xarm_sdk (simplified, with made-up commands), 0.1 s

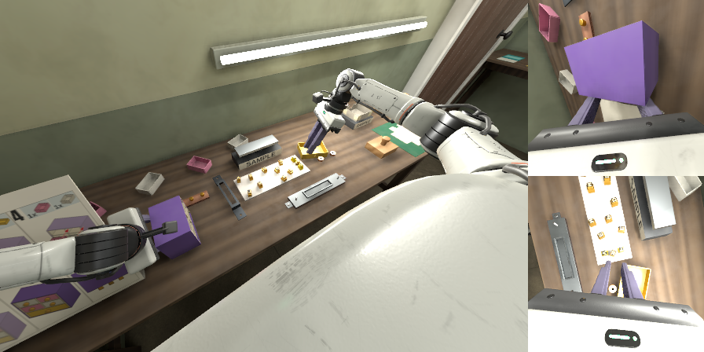R 492 -493 83, 11 29 -95, 91 -41 -2, 24. L 486 110 48, 52 -3 -85, -85 4 -52, 70. Base. Camera 135 -43 552, 54 -36 -76, -55 -84 0
right.set_servo_cartesian([491.5, -492.7, 82.8, -179.0, -18.4, 65.7])
right.set_gripper_position(162)
left.set_servo_cartesian([485.9, 109.7, 47.6, -148.4, 0.0, -92.9])
left.set_gripper_position(466)
base.move(0.0, 0.0, 0.0)

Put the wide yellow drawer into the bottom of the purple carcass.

right.set_servo_cartesian([493.7, -530.8, 72.0, -179.7, -16.3, 64.4])
left.set_servo_cartesian([485.9, 109.7, 47.5, -148.4, 0.0, -92.9])
left.set_gripper_position(462)
